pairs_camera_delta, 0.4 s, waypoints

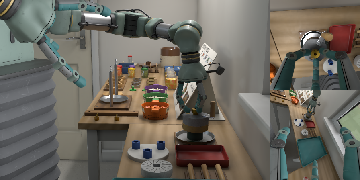R -109 -85 718, 62 36 70, 73 7 -68, 142, tips 0 -82 147, 71 41 147, -71 41 147. L 198 58 1232, 12 98 15, 37 10 -92, 28, tips 0 22 146, 14 -13 146, -23 -9 147. Base. Camera 1277, -1 -97 -22

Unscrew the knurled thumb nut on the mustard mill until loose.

R: position x=+1 y=+0 z=+0 | L: position x=+1 y=+0 z=-1 rotation rx=+6.5 ry=+57.0 rz=+8.9 grip=+2 thumb thumb_x=+0 thumb_y=+1 thumb_z=-1 index index_x=+0 index_y=+1 index_z=-2 middle middle_x=-2 middle_y=-1 middle_z=+0 | base forward=+0 left=+0 turn_left=+0.0
